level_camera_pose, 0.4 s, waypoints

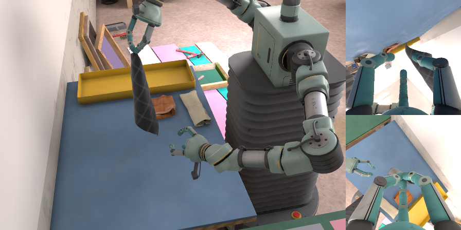R -149 530 1025, -43 83 -36, -56 7 83, 0, tips 0 -7 147, 7 1 146, -9 5 147. L -22 855 919, -56 38 74, -79 0 -61, 44, tips 0 30 147, 26 -15 147, -26 -15 146. Base. Camera 961, -3 62 78, 100 5 0
R463633506457583464444507583000t500500500i500500500m500500500 L494714480444538574421500439044t500500500i500500500m500500500 B500500500

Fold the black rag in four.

R463632506457583464444507583009t500516490i481493488m523488485
